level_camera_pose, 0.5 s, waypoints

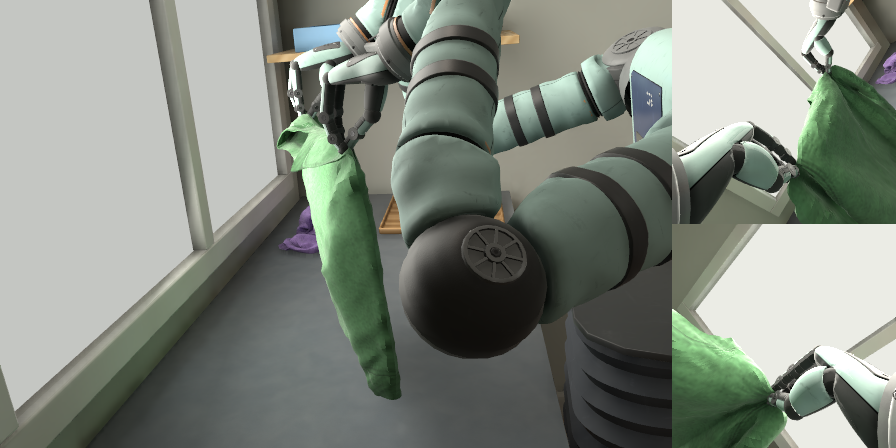R -60 129 904, -31 95 1, -95 -31 2, 0, tips 13 29 104, 18 40 105, 3 37 105. L -4 130 660, -27 95 16, 81 31 -49, 0, tips 14 -34 103, 18 -44 104, 4 -34 103. Base. Camera 1290, -3 32 95, 100 9 0
R485532476469595501405469502000t500500500i500500500m500500500 L499532415473595516581531451000t500500500i500500500m500500500 B500500500

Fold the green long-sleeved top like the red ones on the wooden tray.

R484532476469595501405469501000t505536479i497476485m502489492 L500532415473595515582531452000t504467479i498523487m501509494
